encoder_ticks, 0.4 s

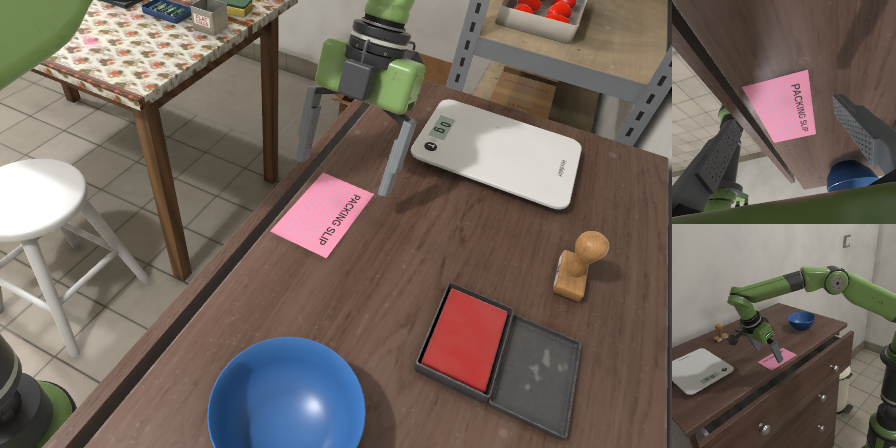R joints -52 56 46 -51 117 106, 341 358 997, -1 -35 -94, 100 -4 0, 104. Camera 507 -80 1384, -25 65 -72, 89 44 9
1457,2681,2566,1466,3380,3249,104

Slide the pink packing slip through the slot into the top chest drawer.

1456,2683,2582,1481,3355,3266,86
